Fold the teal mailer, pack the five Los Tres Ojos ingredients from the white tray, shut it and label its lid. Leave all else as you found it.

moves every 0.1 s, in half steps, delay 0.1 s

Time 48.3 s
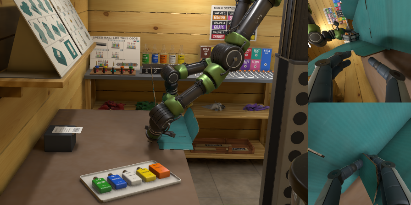C515 R514651717470593479442464427000t500501641i512514647m488511646e597569747 L502638652501522598468592479040t500529646i512472647m488472646e570556625

hold
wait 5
L503500499
hold
hold
L502498501
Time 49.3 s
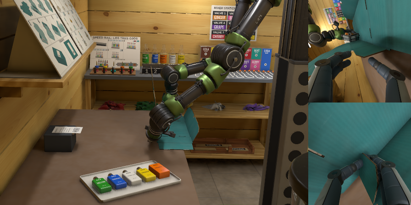C515 R514651717470593479442464427000t500501641i512514647m488511646e597569747 L502638652501522598468592479040t500529646i512472647m488472646e570556626

hold
hold
L515500499
L530500499498498499500
L552500504492496499500
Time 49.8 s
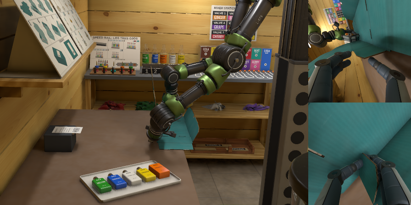C515 R514651717470593479442465427000t500501641i512514647m488511646e597569747 L503638652501522598468592479040t500529646i512472647m488472646e571557626

L567496514484492498500
L575496532475488497500
L577494552469482497500
L564492569465478497500
L550492578462474499500
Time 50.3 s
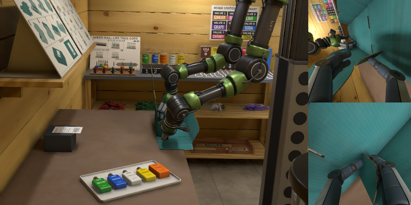C515 R514651717470593479442464427000t500501641i512514647m488511646e597569747 L517638658494537593472588462040t500530646i512472647m488472646e597568637

L527492587463472501500t500499500
L510494593464472504500
L486494595469472508500
L463496593472472511500
L447496580480474514500t500498499
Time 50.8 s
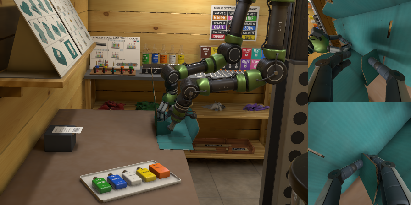C515 R514651717470593479442464427000t500501641i512514648m488511646e597569747 L520638676476560576481574436040t500530646i512472647m488472646e620571644

L443496562484478513500
L456496539490486509500
L474498518496492505500
L492500505
L498500499
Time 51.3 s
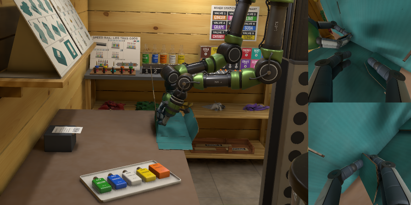C515 R513651717470593479442464427000t500501641i512514648m488511646e597569747 L511638686463565566485566427039t500528645i512472647m488472646e616571644

L515500489505506498500t500501501
L539500470509512493500
L555502444515520489500
L557502421522524487500
R507514498 L546500410522524487500
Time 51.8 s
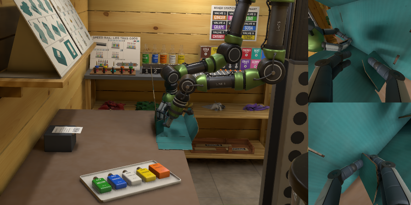C515 R513651717470593479442464427000t500501641i512514648m488511646e597569747 L517638680471562572483571432039t500529646i512472647m488472646e619571644

R504510500 L535498411516520485500
R504506500 L529494417506512479500
R504500500 L531492422493506472500
L537488418486502469500
R505500498 L548486407488504470500
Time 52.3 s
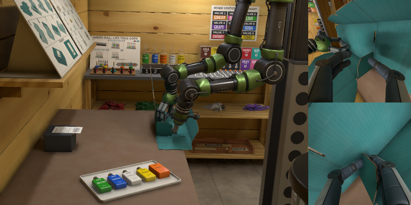C515 R514650717470593479441465427000t500501641i512514648m488511647e597569747 L525637662487560579487578439040t500529646i512472647m488472646e618571644

L561488405493504472500
L575492415500506477500
L594500437508508484500
L612508458512508490500
L611516488515506495500
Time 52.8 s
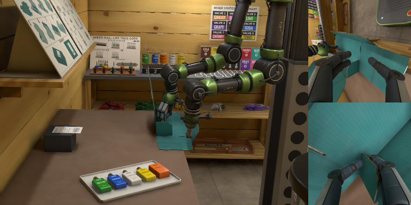C515 R514650716471593479442466426000t500500641i512514648m488511647e597569747 L540635645500562579498579438040t500529646i512472647m488472646e618571644

L597522515516504497500
R502508501 L566524540513502499500
R502514501 L535522560509498499500
R502518501 L512516564504496500500
R502520501 L502510556503496499500
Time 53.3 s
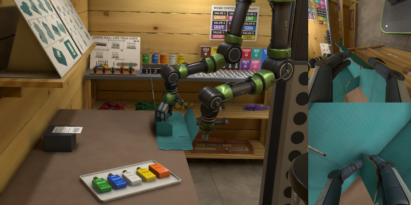C515 R514651716471593479442465426000t500501641i512514648m488511647e597569747 L555639651503554584498584446040t500529646i512472647m488472646e628570649

L499504538500496500500
L499502521
hold
hold
hold
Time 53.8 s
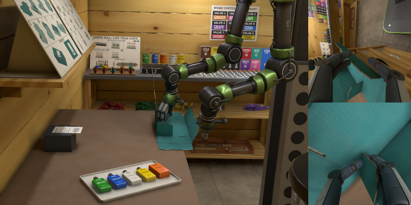C515 R514651716470593479442464427000t500501641i512514647m488511647e597569747 L555640657501554584499584446040t500529646i512472647m488472646e631570649

hold
hold
L497500501
hold
hold
L497500501
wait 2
L497498501t500501500i500499500
L485492499494498500500t500508500i500492500m500493500
L472486496485494501500
L449476500478490501500
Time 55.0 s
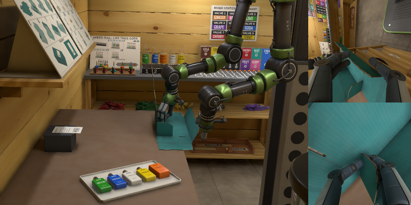C515 R514651716470593479442464427000t500501641i512514647m488511647e597569747 L554640657500555583500583445047t500533646i512469647m488469646e631570649

L429470508478486501500
L415466528483486500500
L413466551492488499500
L428474580496498500500
L448486598498510499500
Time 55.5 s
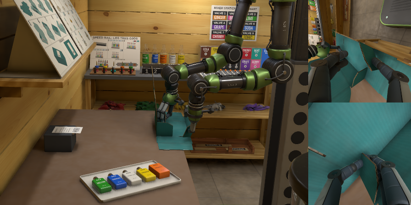C515 R514651716470593479442464427000t500501641i512514647m488511647e597569747 L539634662494565576505576435055t500538646i512465647m488465646e626570646

L481500604497524501500t500499500
L508512599498534499500
L533520583497542501500t500498499
L548526567498544499500
L549526546498540499500
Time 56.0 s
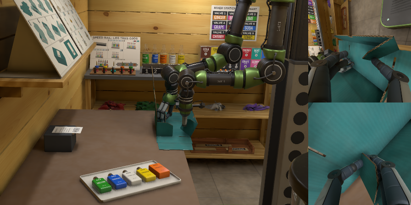C515 R514651716470593479442464427000t500501641i512514647m488511647e597569747 L538635681509567574492574434054t500537645i512465647m488465646e619571644

L542522531500530500500
L526514516500518500500
L512506507t500500501
L502500501500500500500
L493496497500494500500t500501501
